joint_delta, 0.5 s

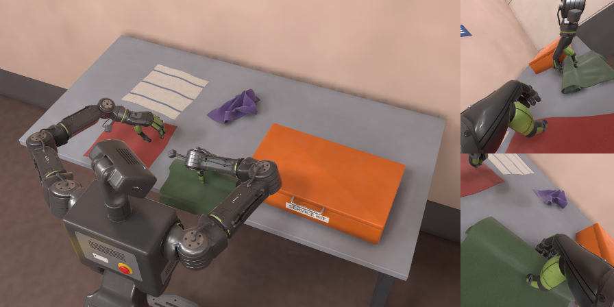R joints 94 20 -109 104 52 -70 94, 497 -12 19, -2 0 -100, 100 4 -2, 47, tips 15 17 124, 22 78 126, 4 79 125, -12 78 122, -28 80 109. L joints 72 57 -79 74 142 -54 -72, 554 238 69, 9 -42 -90, -39 82 -42, 41, tips 15 -19 124, 21 -75 125, 4 -74 125, -12 -75 122, -28 -77 109. Torso joints 336. Base. Camera -629 -660 1562, 61 29 -74, 41 -91 -2

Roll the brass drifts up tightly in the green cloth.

R511504510506513493492453t502536490i498471494m500492499r500495499l500497500 L500500500500500500500501t500500500i500500500m500499500r500500500l500500500
